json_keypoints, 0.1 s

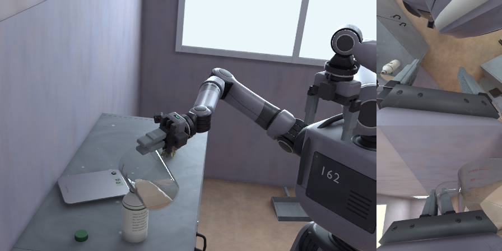R 590 -318 347, 99 11 -8, -5 -20 -98, 14. L 279 -9 453, 0 0 -100, 0 100 0, 94. Camera 1205 535 894, -60 -68 -42, -77 64 8
{"right": {"points": [470.6, -331.3, 356.5, 590.5, -314.8, 363.7, 588.6, -321.5, 330.6]}, "left": {"points": [279.4, -9.4, 572.8, 279.4, 47.5, 452.8, 279.3, -66.5, 452.8]}}

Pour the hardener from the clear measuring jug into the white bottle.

{"right": {"points": [470.0, -333.2, 358.0, 589.5, -318.1, 358.8, 588.4, -321.8, 339.2]}, "left": {"points": [279.1, -9.1, 572.9, 279.1, 47.8, 452.8, 279.1, -66.2, 452.9]}}
